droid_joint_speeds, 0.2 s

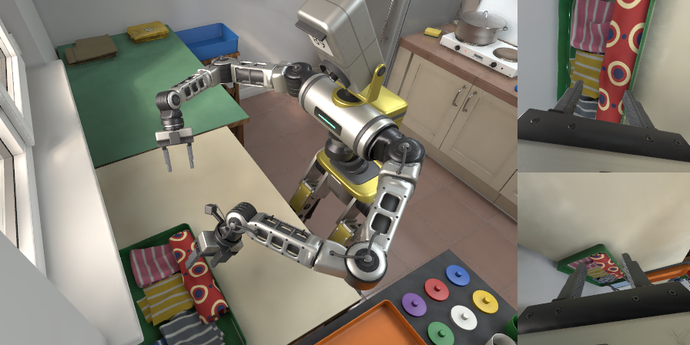R joints 73 60 -69 94 104 -72 -44, 495 -228 164, 16 52 -84, -96 28 -1, 60. L joints 74 33 -81 94 54 -66 146, 569 92 107, 52 -18 -84, -84 9 -54, 67. Torso joints 375. Base. Camera 668 553 919, -36 -60 -72, -86 51 0

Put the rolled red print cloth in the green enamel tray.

[0.00, 0.00, 0.00, 0.00, 0.00, 0.00, 0.01, 0.46, 0.27, -0.05, -0.01, 0.02, 0.30, -0.59, -0.21, 0.36, 0.000, 0.000, 0.000, 0.00]
